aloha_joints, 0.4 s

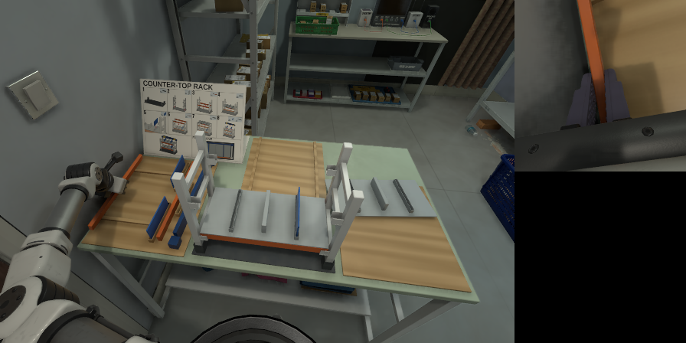R joints -74 75 90 62 103 48 25, 838 459 833, 57 12 -81, -16 -95 -25, 12. Torso joints 674. Base. Head -2 45. Camera 251 -3 1468, 71 -3 -70, -4 -100 0
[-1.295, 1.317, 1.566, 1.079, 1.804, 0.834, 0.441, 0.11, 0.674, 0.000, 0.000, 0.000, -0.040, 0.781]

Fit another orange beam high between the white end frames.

[-1.325, 1.358, 1.562, 1.175, 1.796, 0.885, 0.410, 0.00, 0.674, 0.000, 0.000, 0.000, -0.040, 0.783]
